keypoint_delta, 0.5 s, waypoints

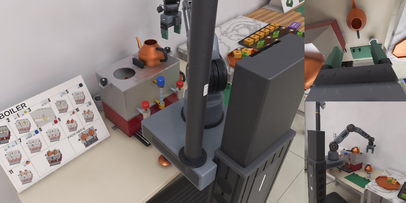R 68 576 1237, 1 100 -1, 74 0 67, 76. Base. Camera 1604, -3 63 77, 100 5 0

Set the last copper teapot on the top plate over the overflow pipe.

R503693506500501501498500502
